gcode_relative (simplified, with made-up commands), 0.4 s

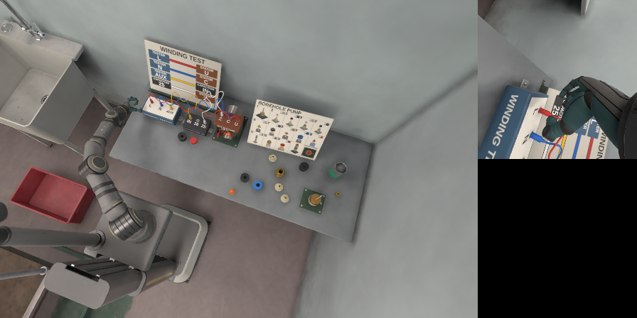R 644 305 105, 54 -54 -64, 70 72 -2, 27, tips 12 12 91, 13 67 92, 6 36 62. Base. Camera 127 -429 1416, 30 9 -95, 34 -94 2

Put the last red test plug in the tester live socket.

G91 G1 X-65.0 Y-0.7 Z29.8 A0.0 B0.0 C0.0 S28.4
M100 (thumb) 0.9 -0.5 -0.5
